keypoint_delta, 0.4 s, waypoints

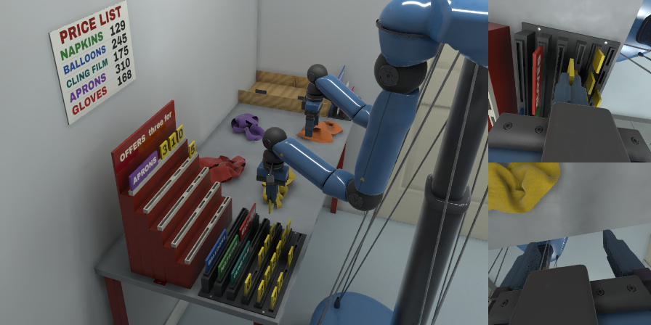R 274 885 1633, 0 100 0, 34 0 94, 94. L 100 938 1246, 0 100 1, 94 0 -34, 5. Base. Camera 1097, 1 54 84, 100 -1 0

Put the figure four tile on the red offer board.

R499500500 L414392507457501513466494510
